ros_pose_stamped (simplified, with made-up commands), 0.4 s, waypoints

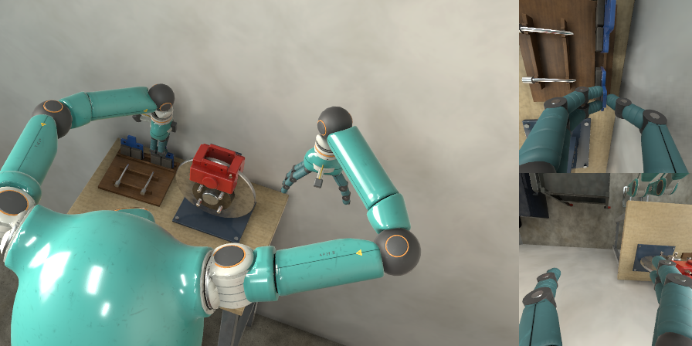R 358 -366 351, 0 0 -100, 0 100 0, 126, tips 0 -75 146, 12 74 147, -12 74 147. L 604 85 94, 15 2 -99, 99 -6 15, 3, tips 0 9 141, 12 -11 144, -12 -11 144. Base. Camera -690 -316 1612, 64 5 -76, 21 -97 11
right_pose: {position: {x: 0.3584, y: -0.3656, z: 0.3509}, orientation: {x: 0.000, y: 1.000, z: 0.000, w: 0.001}}
right_gripper: {position: 0.1261}
right_thumb: {thumb_x: 0.0000, thumb_y: -0.0749, thumb_z: 0.1456}
right_index: {index_x: 0.0115, index_y: 0.0736, index_z: 0.1467}
right_middle: {middle_x: -0.0115, middle_y: 0.0736, middle_z: 0.1467}
left_pose: {position: {x: 0.6036, y: 0.0852, z: 0.0942}, orientation: {x: 0.725, y: 0.684, z: 0.063, w: 0.045}}
left_gripper: {position: 0.0025}
left_thumb: {thumb_x: 0.0000, thumb_y: 0.0086, thumb_z: 0.1415}
left_index: {index_x: 0.0115, index_y: -0.0110, index_z: 0.1438}
left_middle: {middle_x: -0.0115, middle_y: -0.0111, middle_z: 0.1438}
base: {forward: 0.0000, left: 0.0000, turn_left: 0.000}

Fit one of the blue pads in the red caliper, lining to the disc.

right_pose: {position: {x: 0.3584, y: -0.3657, z: 0.3507}, orientation: {x: 0.000, y: 1.000, z: 0.000, w: 0.001}}
left_pose: {position: {x: 0.6035, y: 0.0851, z: 0.0943}, orientation: {x: 0.725, y: 0.684, z: 0.064, w: 0.045}}
left_gripper: {position: 0.0203}
left_thumb: {thumb_x: 0.0000, thumb_y: 0.0192, thumb_z: 0.1462}
left_index: {index_x: 0.0115, index_y: -0.0169, index_z: 0.1469}
left_middle: {middle_x: -0.0115, middle_y: -0.0170, middle_z: 0.1469}
